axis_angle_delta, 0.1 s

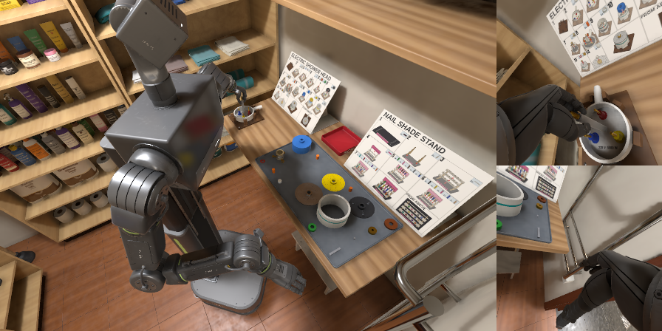R 380 -199 139, 0 0 -100, 100 0 0, 81, tips 13 -10 103, 18 89 104, 3 90 105, -11 90 102, -24 88 86. L -26 680 126, 0 -2 -100, -35 -93 2, 14, tips 14 -26 104, 20 -52 105, 4 -53 105, -8 -34 48, -18 -33 44. Base. Camera 415 -419 925, -26 60 -75, 96 27 -11

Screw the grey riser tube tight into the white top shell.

right position: 0.0 0.0 0.0; thumb: 0.0 0.0 0.0
left position: 0.0 0.2 0.1; rotation: 0.03 0.00 1.00 34.0; gripper: 1.4; thumb: 0.0 -0.1 0.0; index: 0.0 0.0 -0.1; middle: 0.0 0.0 0.0; ring: 0.0 0.0 0.2; little: 0.0 0.0 0.1
base: 0.0 0.0 0.0
